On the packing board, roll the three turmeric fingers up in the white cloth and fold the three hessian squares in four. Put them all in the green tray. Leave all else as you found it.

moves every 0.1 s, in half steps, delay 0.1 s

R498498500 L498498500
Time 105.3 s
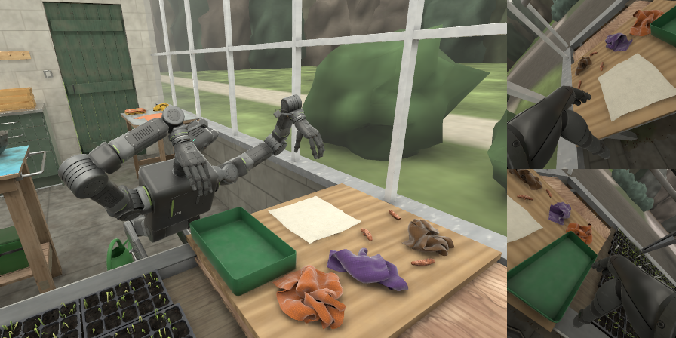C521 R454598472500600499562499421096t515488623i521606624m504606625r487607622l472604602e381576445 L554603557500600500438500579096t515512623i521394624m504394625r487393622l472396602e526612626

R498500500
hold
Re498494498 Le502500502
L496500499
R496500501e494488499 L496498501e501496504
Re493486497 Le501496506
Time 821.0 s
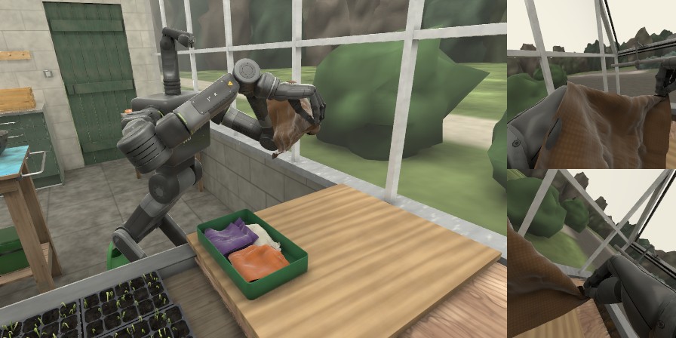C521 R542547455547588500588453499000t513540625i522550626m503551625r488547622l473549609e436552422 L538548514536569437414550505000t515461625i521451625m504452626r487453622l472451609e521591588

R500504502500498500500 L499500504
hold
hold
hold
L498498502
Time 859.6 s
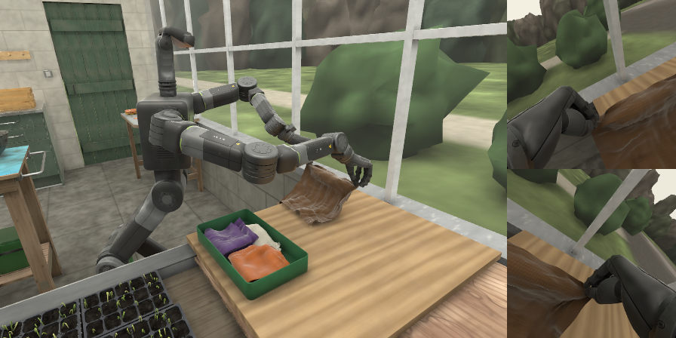C521 R596619511513599507590485541000t513541625i522550626m503551625r488547622l473549609e504573452 L562616565527594479412516456000t512461625i521454624m504451627r487453622l472451609e493543628

R512508508 L512508512
R505502503 L505502507500500500500
hold
hold
hold
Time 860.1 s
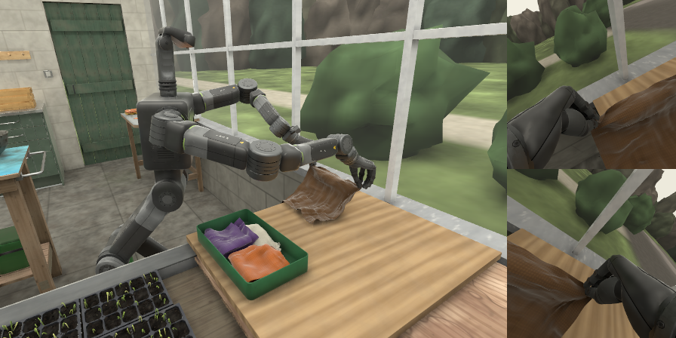C521 R599621512512599506590486541000t513541625i522550626m503551625r488547622l473549609e505573455 L565618567526594479411514456000t512460625i521454624m504451627r487453622l472451609e493545629

hold
R491500498501500496500 L491500498502500498500
R484502493503500493500 L484502493503500493500
R475506489504500491500 L476506490504500491500
R469508486506500489500 L471510487504500489500
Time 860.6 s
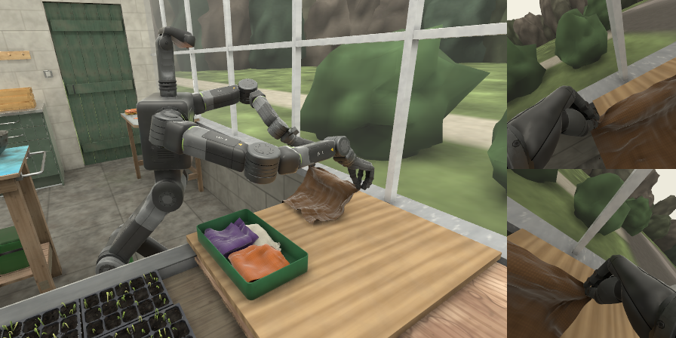C521 R596622511517598508590482540000t513541625i522550626m503551625r488547622l473549609e503575450 L563619566530593480412519456000t512461625i521454624m504451627r487453622l472451609e493545628

R464510485506500487500 L469512486506500489500
R466510484504500487500 L469512486508498490500e510506478
R466512484506500487500 L466510484510496490500
R466510484506500487500 L467510486510494490500
R466510484506500489500 L467512486510492490500
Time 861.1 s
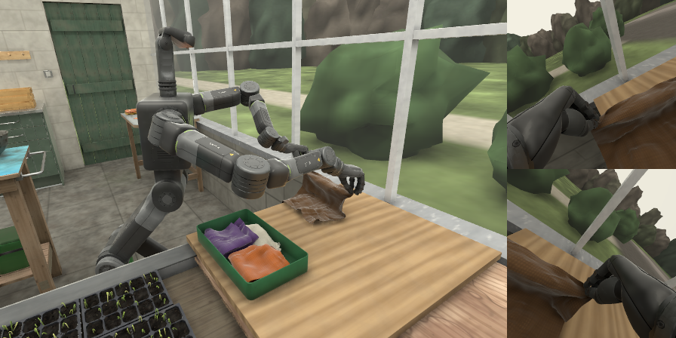C521 R588625507529595513587469539000t513541625i522550626m503551625r488547622l473549609e494581438 L555623562539591488416531456000t512461625i521454624m504451627r487453622l472451609e496548623

R467510486506500489500 L467512486510494490500
R469510486506500487500 L467514486510494490500
R469510488504498487500 L469514486510494490500
R469510488504498489500 L469514486509494492500
R469512486504500489500 L467514486509494492500
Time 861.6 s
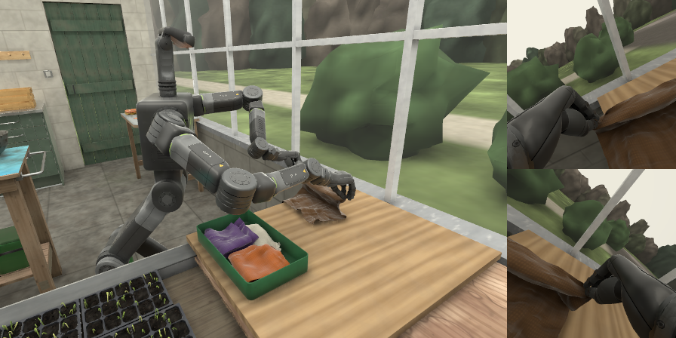C521 R580628503539590518582457538000t513541625i522550626m503551625r488547622l473549609e484587431 L547627558548588499422542454000t512461625i521454624m504451627r487453622l472451609e499553613

R469514488504500491500 L469514488509496492500
R469514488504500491500 L469516488507496493500
R471514487502500491500 L471518489507496493500
R471516489502500491500 L471520489507496495500
R471516489504500491500 L469520490507496495500
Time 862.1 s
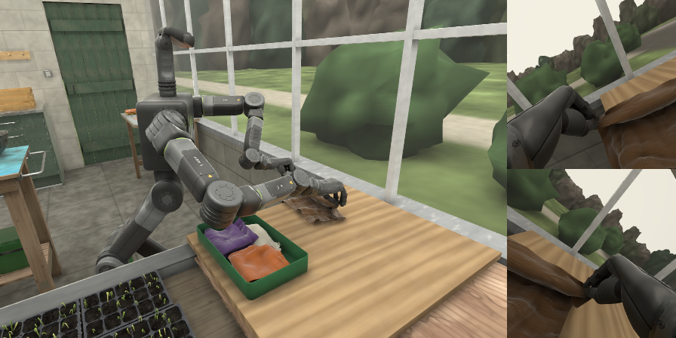C521 R572632499547586521578449536000t513541625i522550626m503551625r488547622l473549609e474594426 L539632554554584507427551455000t512461625i521454624m504451627r487453622l472451609e501560603

R471518487504500491500 L471518489507496493500
R473518487503500493500 L471518487505498493500e497540476
R475518489501500496500 L473520489503498495500e494552489
R476518490501500494500 L474522491503498495500e491556494
R476518490503500493500 L476522490503498495500e488554490
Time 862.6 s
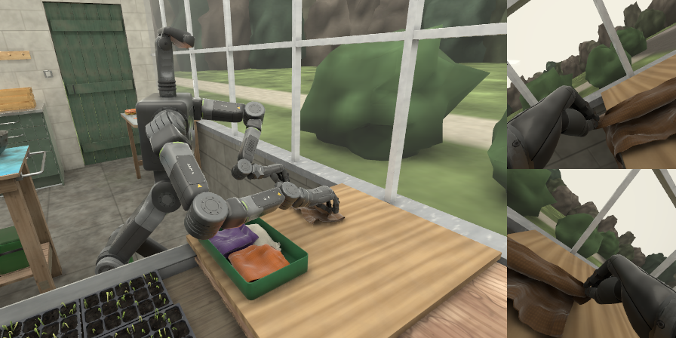C521 R565638496552582523575443534000t513541625i522550626m503551625r488547622l473549609e464600424 L532637551558581512431557455000t512461625i521454624m504451627r487453622l472451609e500571598

R480516492 L480516492503498495500e492538489
R487510494 L487510494
R493502497500500498500
L498500502
hold
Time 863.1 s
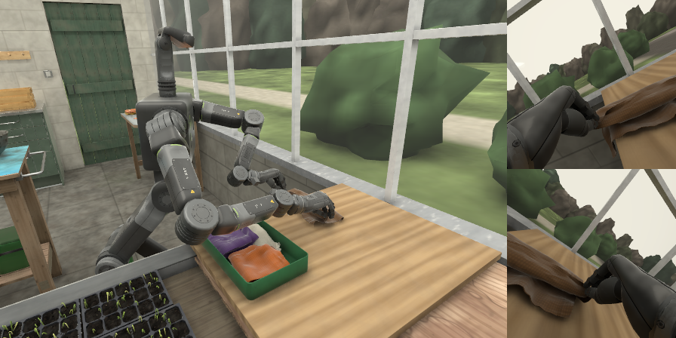C521 R562640494554581524573441534000t513541625i522550626m503551625r488547622l473549609e460603424 L530640549559579514432559456000t512461625i521454624m504451627r487453622l472451609e498577596

hold
R505492503 L503492506
R509486506499502504500 L508484509498500502500
R516478511497502507500e536468495 L517478513497500505500e507464515
R519474513495500507500 L521474516495502507500e509450517
R521472512495500507500 L524470518495502507500e508452521
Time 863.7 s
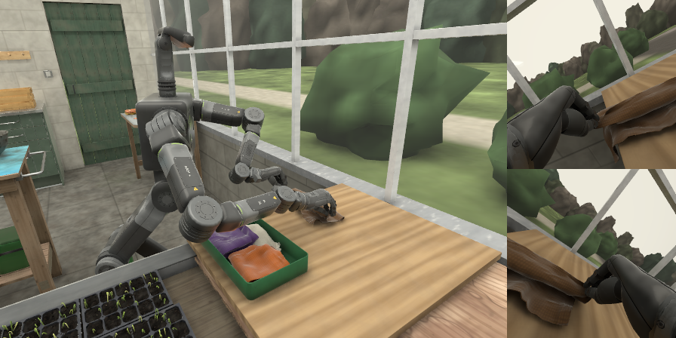C521 R565637496551583523576444534000t513541625i522550626m503551625r488547622l473549609e466598424 L533637551558581513431556455000t512461625i521454624m504451627r487453622l472451609e500570599

R523472514496500509500 L524470518495502507500
R523472514496500509500 L524472518495502507500
R525472515497500507500 L526472519495502507500
R525476515496500509500 L526474519494504509500
R525476515494500511500 L526474519492506510500
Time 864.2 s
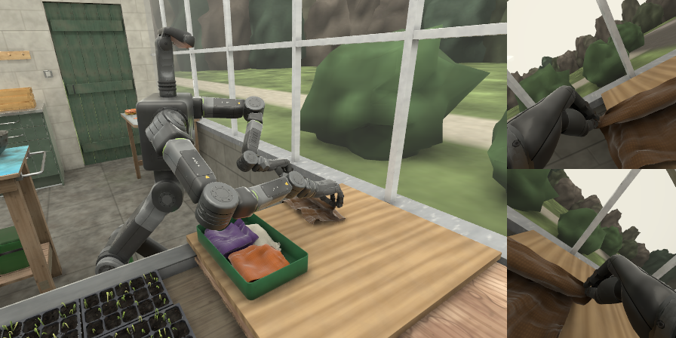C521 R572631499545587520580451535000t513541625i522550626m503551625r488547622l473549609e477590426 L540630555552585507426549454000t512461625i521454624m504451627r487453622l472451609e500561608

R528476517494500511500 L529474521491506508500
R528480517496500509500 L529478521491506508500
R530480517496500509500 L529478521491506508500
R530480517494500511500 L530478521491506508500
R530482519494500511500 L532482520490506510500
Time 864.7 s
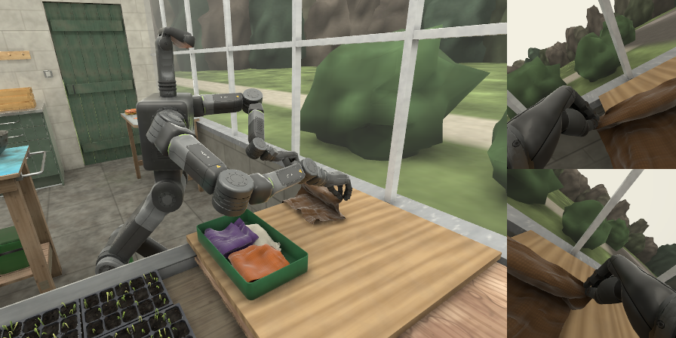C521 R580626504535592516584461538000t513541625i522550626m503551625r488547622l473549609e487583432 L548625560545589497420539454000t512461625i521454624m504451627r487453622l472451609e498553619

R532486518496500511500 L533486522490506510500
R534490520496500511500 L533486522491506508500
R534492520494500509500e538476539 L533490522491506508500
R534496520494500509500 L535494524489504508500
R534498520494500511500 L535498522489504508500
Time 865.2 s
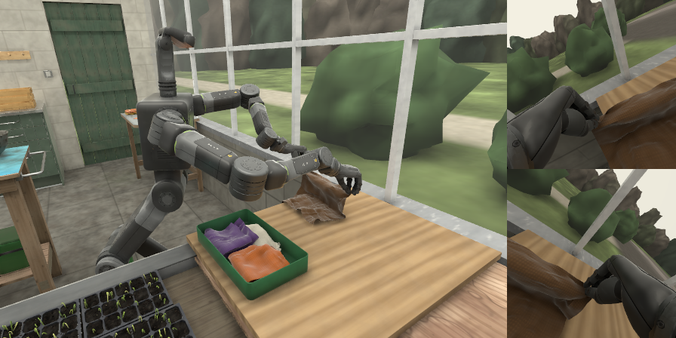C521 R589624508525596511588472539000t513541625i522550626m503551625r488547622l473549609e497578442 L557622564536592487415527456000t512460625i521454624m504451627r487453622l472451609e494550628

R532504518496500511500 L533502522492504510500
R530508517496500509500 L533506522493502507500
R527516515495500507500 L532512518495502507500
R525518513497500505500 L528518517497500507500
R518514511496500503500 L521516512499500504500
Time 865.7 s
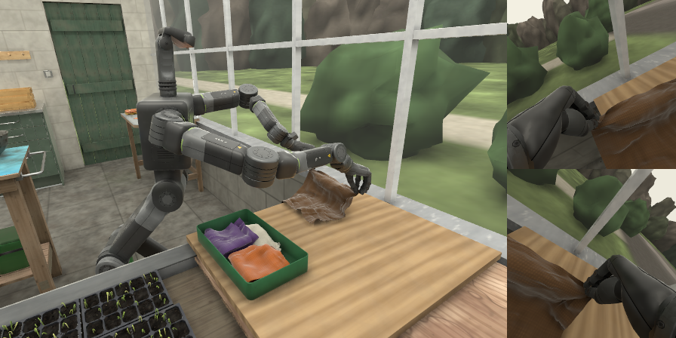C521 R597628513516598507590483540000t513541625i522550626m503552626r488547622l473549609e504577455 L566624569529594480412518456000t512460625i521454624m504451627r487453622l472451609e493552630

R511508506 L512510508498500502500
R505502503500500500500 L503504506
hold
hold
hold
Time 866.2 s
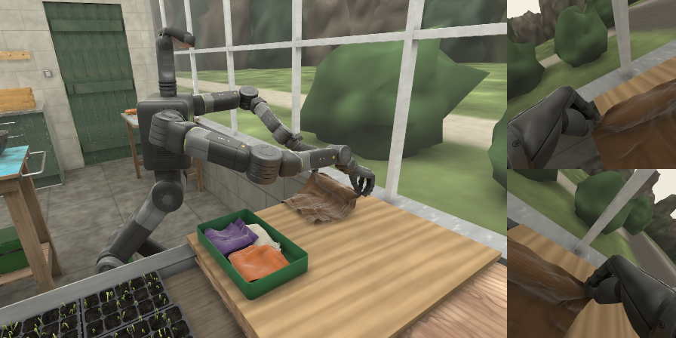C521 R600630514514599507590484540000t513541625i522550626m503552626r488547622l473549609e505577458 L568627571527594479412516456000t512460625i521454624m504451627r487453622l472451609e493553630

hold
R491498496500500498500 L491498498502500498500
R484498491501500496500 L484498493501500496500
R475498487503500493500 L475500487503500493500
R468496484502500491500 L470500483505500493500
R466498482502500491500 L466502480505500493500
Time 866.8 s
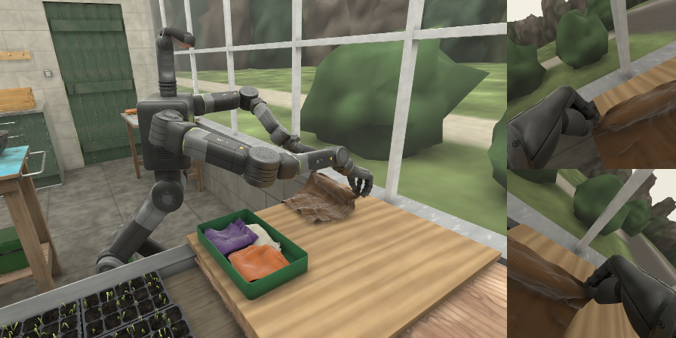C521 R596630512518598508589480540000t513541625i522550626m503552626r488547622l473549609e502579451 L565627569531593481412520456000t512460625i521454624m504451627r487453622l472451609e494554630

R466500482503500493500 L466502482505500493500
R466502482504500491500 L466504484506498491500
R466504484506500487500 L464504485510496488500
R467504486506500487500 L464506483510494490500
R464504485506500487500 L464506483510494490500
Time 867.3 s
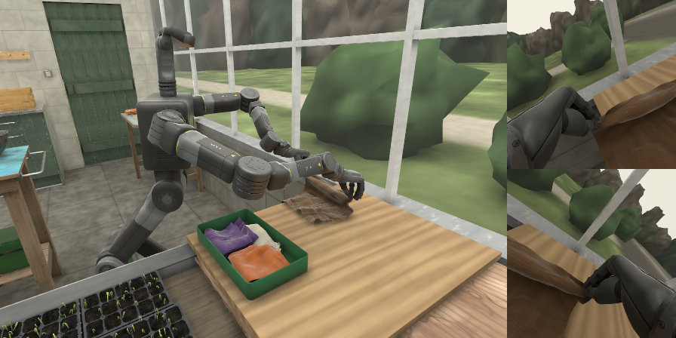C521 R588631508528595512587470539000t513541625i522550626m503552625r488547622l473549609e494583439 L557628564539591488415530456000t512460625i521454624m504451627r487453622l472451609e496556625

R467504486506500487500 L466508484510494490500
R467506486506500487500 L466508484510494490500
R469506486506498489500 L467508486510492490500
R469506486504498489500 L467510486511494492500
R469508488504500489500e467514478 L469510486509494492500
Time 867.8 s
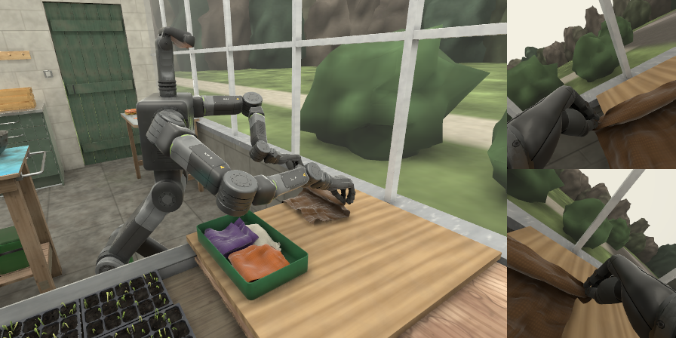C521 R580632503538591517583458538000t513541625i522550626m503551625r488547622l473549609e484589431 L548631559548588499422542454000t512461625i521454624m504451627r487453622l472451609e498561616

R469510488502498491500e470510479 L469512486507494495500
R471510487503498493500 L467514488505496495500
R471510487503498495500 L467514488505496495500
R471510485503498495500 L469512486505496495500
R471510485503498493500 L471512485505494495500
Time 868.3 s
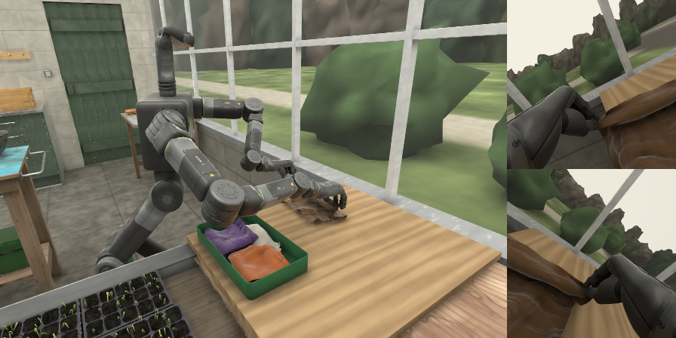C521 R572635500544587521579451537000t513541625i522550626m503551625r488547622l473549609e475593426 L540634555553585506426549454000t512461625i521454624m504451627r487453622l472451609e499567607

R473512485503498493500 L471514485505494495500
R473512487503496493500 L471516487506496497500
R471512487501496494500 L471516487506496497500e501514461
R471512487501498496500 L469514488506494497500e497524464
R473512485503498495500 L469514486506494497500e491538475
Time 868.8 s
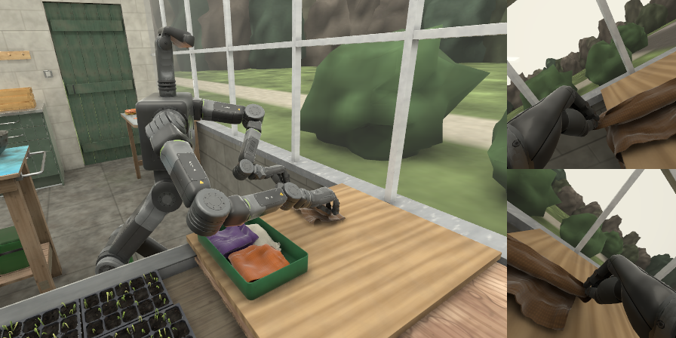C521 R565639496549584524575446538000t513541625i522550626m503551625r488547622l473549609e466597423 L533639551556582513430554453000t512461625i521454624m504451627r487453622l472451609e499573598

R473514485501498496500 L471516485506494497500e493522465
R471514485501498496500 L473518485506496497500e500490439
R473512485503498495500 L473516487504496497500e501474431
R477510488501498496500 L478510490504496497500e499478443
R487506494 L485504495502496500500e497490464
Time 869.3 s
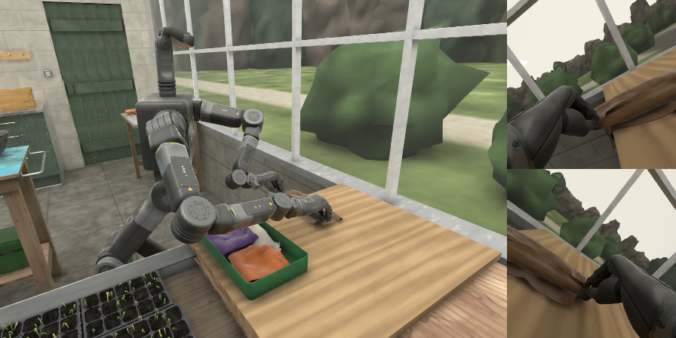C521 R558643491551582527572442538000t513541625i522550626m503551625r488547622l473549609e456601421 L526643547557580519434558452000t512461625i521454624m504451627r487453622l472451609e498573584

R494502499500498498500 Le499496484
hold
L498500502500500500500
hold
Ri498493497
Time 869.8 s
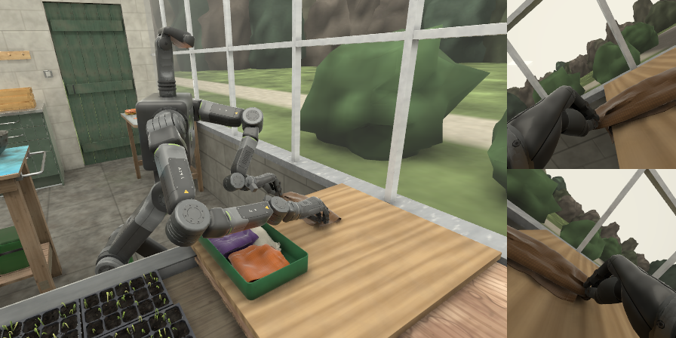C521 R557644491552581528571441539000t513541625i522550626m503551625r488547622l473549609e455601421 L525644546557580520435559452000t512461625i521454624m504451627r487453622l472451609e498572582

R500498502t502507497i499499499m501501499r499506500l499505500 L500496502t503494497i500498500m500499498r500495501l499495501
R503496504t502494499i500511501m500511500r499517502l497515501 Lt503506500i500491501m500486501r499486501l498486501
R503494506t502484500i500517500m500516501r500519501l499520500 L503494504t503514500i500480502m500484500r500477502l500480500
R503494506t501482500i499515500m500515500r500516499l500514500 L503494506t503515500i500479501m501484499r500485499l501485499e500502508
R501494506t500488500i499510499m500508500r501509499l501507499 L503494504i500485500r501491499l501493499e500504508
